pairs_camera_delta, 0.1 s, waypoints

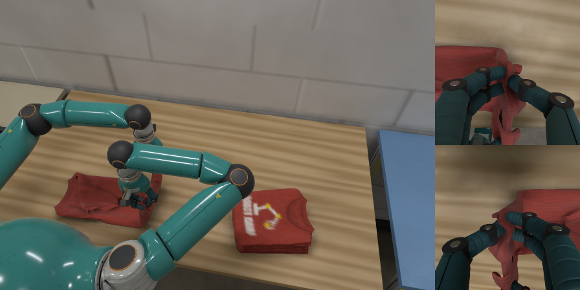R -224 178 1065, 8 66 75, -99 -5 15, 0, tips 0 -9 144, 12 6 144, -12 8 144. L -202 75 1155, 8 65 75, 99 5 -15, 1, tips 0 9 143, 12 -9 145, -12 -9 144. Base. Camera 1049, -1 -65 -76

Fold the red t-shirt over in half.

R: position x=-13 y=-7 z=-10 rotation rx=-0.4 ry=+0.7 rz=-0.7 grip=+1 thumb thumb_x=+0 thumb_y=+24 thumb_z=-14 index index_x=+0 index_y=-15 index_z=-8 middle middle_x=+0 middle_y=-18 middle_z=-8 | L: position x=-12 y=-7 z=-10 rotation rx=-0.4 ry=+0.5 rz=-0.4 grip=-1 thumb thumb_x=+0 thumb_y=-21 thumb_z=-13 index index_x=+0 index_y=+17 index_z=-8 middle middle_x=+0 middle_y=+17 middle_z=-8
